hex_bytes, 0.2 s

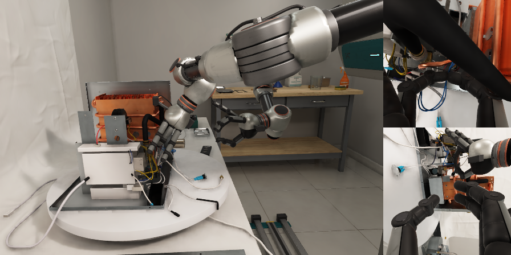R 89 249 842, -96 17 -24, -18 -98 0, 24, tips 0 -22 145, 23 20 146, 0 20 146, -23 103 129. L -119 255 767, -63 78 1, -9 -8 99, 0, tips 0 9 131, 23 -102 129, 0 -4 133, -23 -102 129. Base. Camera 475, -1 26 97, 100 3 0

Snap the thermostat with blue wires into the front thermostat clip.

800800800800800800CFA800800800800800800800800800800800800800800800800800800FF38007E97F680084F8428008237E980084F83B800800800
